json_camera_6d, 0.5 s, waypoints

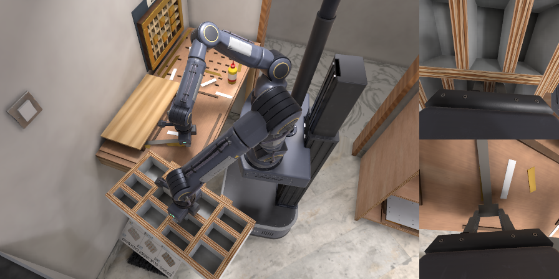R -93 -1 1215, 6 38 92, 0 -92 38, 43. L -73 246 929, 1 56 83, 59 -67 45, 18. Base. Camera 1879, -2 -56 -83
{"right": {"position": [-0.093, -0.001, 1.215], "rotation": [-0.998, 0.027, 0.056, -0.004, -0.923, 0.384], "gripper": 0.043}, "left": {"position": [-0.073, 0.246, 0.929], "rotation": [-0.804, -0.484, 0.344, 0.594, -0.670, 0.446], "gripper": 0.018}, "base": [0.000, 0.000, 0.000]}

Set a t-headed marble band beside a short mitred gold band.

{"right": {"position": [-0.045, -0.001, 1.214], "rotation": [-0.997, 0.044, 0.062, -0.017, -0.924, 0.381], "gripper": 0.033}, "left": {"position": [-0.073, 0.242, 0.924], "rotation": [-0.804, -0.492, 0.333, 0.594, -0.665, 0.453], "gripper": 0.000}, "base": [0.000, 0.000, 0.000]}
